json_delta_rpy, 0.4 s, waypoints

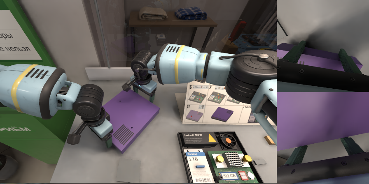R 561 -25 49, 6 -5 -100, 65 76 1, 85. L 363 146 46, -6 6 -100, 65 76 1, 86. Base. Head 0 48. Camera 163 0 521, 68 0 -74, 0 -100 0

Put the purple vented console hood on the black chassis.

{"right": {"position": {"x": 16.0, "y": 0.0, "z": 0.0}, "rotation": {"roll": 0.0, "pitch": 0.5, "yaw": 17.5}}, "left": {"position": {"x": -19.9, "y": -70.0, "z": 0.0}, "rotation": {"roll": -0.6, "pitch": -0.6, "yaw": 17.5}, "grip": 0.77}, "base": {"forward": 0.0, "left": 0.4, "turn_left": 0.0}}
